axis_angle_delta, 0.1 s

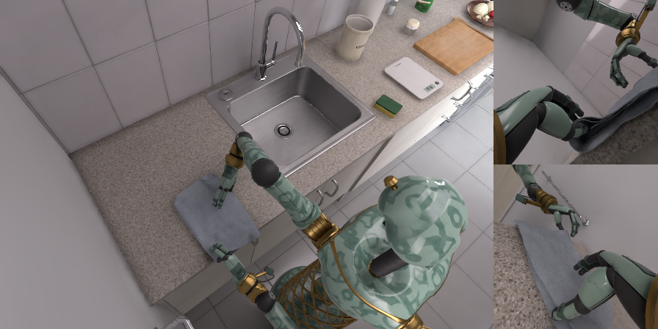R 212 -447 935, 27 13 -95, 86 41 30, 70, tips 12 -2 104, 18 81 105, 3 81 106. L 334 -312 944, 21 -86 -47, -11 46 -88, 10, tips 12 -28 104, 18 -52 105, 3 -50 105. Camera 453 -81 1867, -35 -39 -85, -80 60 5

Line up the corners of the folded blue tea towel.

right position: 0.0 0.0 -0.2; rotation: 0.63 -0.77 -0.06 0.4; gripper: 7.0; thumb: 0.1 0.0 0.0; index: 0.0 0.0 0.0; middle: 0.0 0.0 0.0
left position: -0.1 -0.1 -0.2; rotation: 0.81 -0.08 -0.57 0.1; gripper: 0.4; thumb: 0.0 -0.3 0.0; index: 0.0 0.4 0.0; middle: 0.0 0.2 0.0
